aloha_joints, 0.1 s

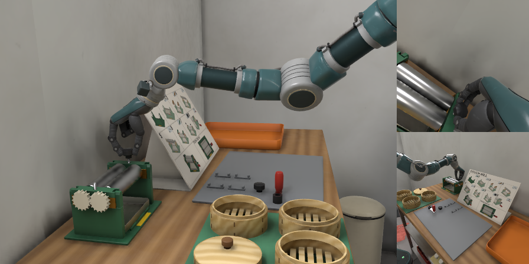R joints 26 45 1 66 30 -64 13, 584 -560 150, 0 -1 -100, 87 -50 0, 21, tips 15 29 124, 24 64 125, 7 65 125, -10 43 56, -22 42 51. Torso joints 864. Base. Camera 682 420 429, -27 -93 -24, -96 29 -3
[0.462, 0.786, 0.026, 1.160, 0.531, -1.111, 0.234, 0.22, 0.015, 0.029, 0.124, 0.024, 0.064, 0.125, 0.007, 0.065, 0.125, -0.010, 0.043, 0.056, -0.022, 0.042, 0.051, 0.864, 0.000, 0.000, 0.000]

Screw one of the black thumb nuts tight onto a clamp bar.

[0.457, 0.778, 0.024, 1.147, 0.527, -1.093, 0.232, 0.06, 0.016, 0.048, 0.118, 0.022, 0.055, 0.122, 0.006, 0.056, 0.122, -0.010, 0.043, 0.056, -0.021, 0.041, 0.051, 0.864, 0.000, 0.000, 0.000]
